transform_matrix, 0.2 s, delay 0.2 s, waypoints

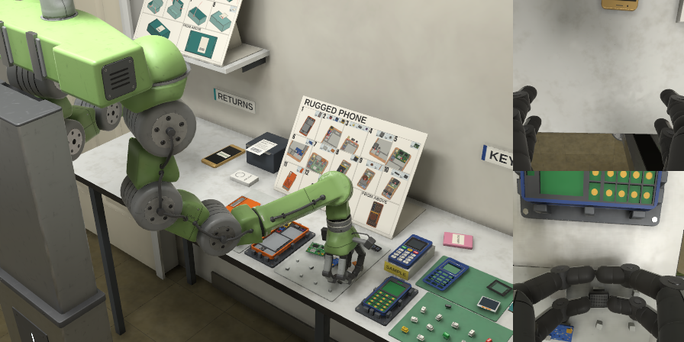R 459 -385 19, 2 -17 -99, -100 -9 0, 0, tips 18 -10 128, 18 6 127, -18 16 131, -18 -16 131. L 532 356 164, 0 0 -100, 0 -100 0, 126, tips 18 74 147, 18 -74 147, -18 -74 147, -18 74 147. Base. Camera -617 -1088 1077, 63 59 -50, 66 -75 -3
right matrix: 0.092 -0.996 0.016 0.459 -0.981 -0.093 -0.168 -0.385 0.169 0.000 -0.986 0.019; gripper: 0.000; thumb: 0.018 -0.010 0.128; index: 0.018 0.006 0.127; middle: -0.018 0.016 0.131; ring: -0.018 -0.016 0.131
left matrix: 1.000 0.000 -0.002 0.532 0.000 -1.000 0.001 0.356 -0.002 -0.001 -1.000 0.164; gripper: 0.126; thumb: 0.018 0.074 0.147; index: 0.018 -0.074 0.147; middle: -0.018 -0.074 0.147; ring: -0.018 0.074 0.147
base: 0.000 0.000 0.000

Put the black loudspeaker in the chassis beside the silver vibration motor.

right matrix: 0.092 -0.996 0.017 0.448 -0.981 -0.094 -0.169 -0.328 0.170 -0.001 -0.985 0.039; index: 0.018 0.006 0.126; middle: -0.018 0.006 0.126; ring: -0.018 -0.006 0.126
left matrix: 1.000 0.000 -0.002 0.531 0.000 -1.000 0.001 0.357 -0.002 -0.001 -1.000 0.164
